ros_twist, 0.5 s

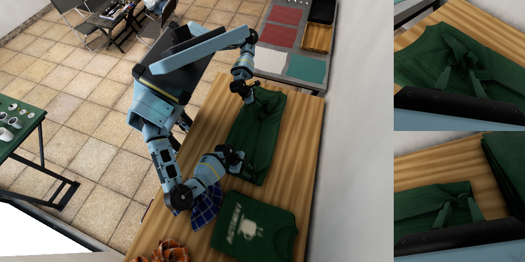R 514 -197 842, 72 1 -70, 1 -100 0, 40. L 448 253 858, 67 24 -70, 35 -94 1, 40. Base. Camera 439 -593 1852, -24 45 -86, 92 38 -5

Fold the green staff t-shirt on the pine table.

right_twist: {linear: {x: -0.089, y: -0.001, z: 0.065}, angular: {x: 0.00, y: 0.45, z: 0.00}}
right_gripper: {position: 0.052}
left_twist: {linear: {x: -0.063, y: -0.027, z: 0.073}, angular: {x: -0.11, y: 0.45, z: -0.19}}
left_gripper: {position: 0.052}
cmd_vel: {linear: {x: 0.000, y: 0.000}, angular: {z: 0.000}}
